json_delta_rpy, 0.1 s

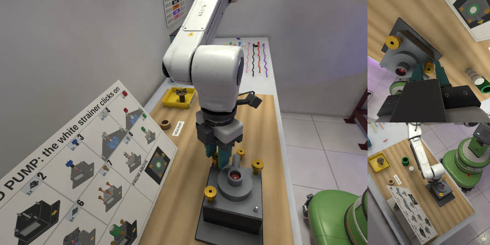R 707 147 139, 0 0 -100, 74 -67 0, 33. Base. Camera 691 446 494, 23 -74 -63, -97 -21 -10

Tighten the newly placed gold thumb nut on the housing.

{"arm": {"position": {"x": 0.2, "y": 0.1, "z": 0.6}, "rotation": {"roll": 0.0, "pitch": 0.0, "yaw": -0.2}, "grip": 0.12}}
